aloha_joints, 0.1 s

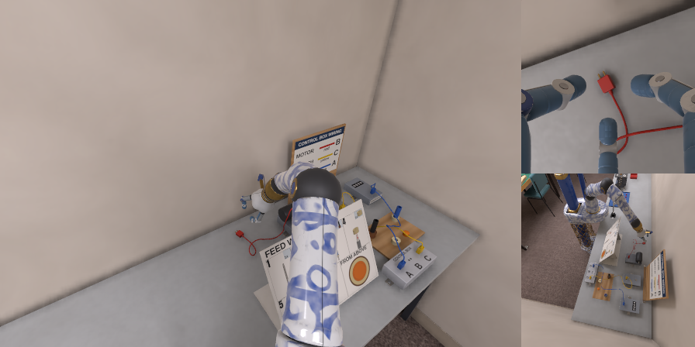R joints 45 53 16 79 29 29 79, 657 -280 927, 55 14 -82, -60 -62 -51, 45, tips 0 -30 146, 27 15 146, -26 15 146. Torso joints 579. Base. Head -33 35. Camera 14 102 1621, 69 -45 -57, -55 -83 0
[0.779, 0.926, 0.284, 1.381, 0.505, 0.513, 1.372, 0.32, 0.000, -0.030, 0.146, 0.027, 0.015, 0.146, -0.026, 0.015, 0.146, 0.579, 0.000, 0.000, 0.000, -0.584, 0.604]

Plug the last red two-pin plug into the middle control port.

[0.753, 0.942, 0.286, 1.399, 0.605, 0.461, 1.509, 0.32, 0.000, -0.030, 0.146, 0.027, 0.015, 0.146, -0.026, 0.015, 0.146, 0.579, 0.000, 0.000, 0.000, -0.584, 0.605]
